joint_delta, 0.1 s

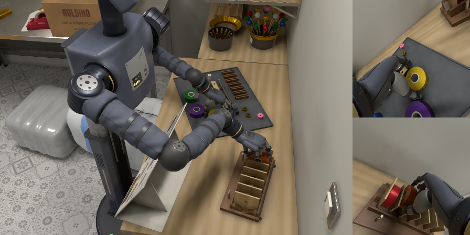R joints 70 9 -103 88 16 -74 97, 576 60 125, 26 1 -97, 97 5 26, 45, tips 15 5 125, 15 86 125, 6 45 63, -10 43 56, -22 42 51. L joints -35 32 -4 132 -4 -65 50, 317 306 45, 0 0 -100, -94 -35 0, 87, tips 15 4 124, 24 -98 126, 6 -98 125, -10 -40 66, -22 -39 59. Torso joints 846. Base. Camera 698 -834 1170, -33 64 -69, 90 43 -4

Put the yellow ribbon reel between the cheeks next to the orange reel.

R474492488467473524514485t501517500i501485499m500500500r500499500l500500500 L501493493480489519502492t500494500i500504500m500505500r500500500l500500500
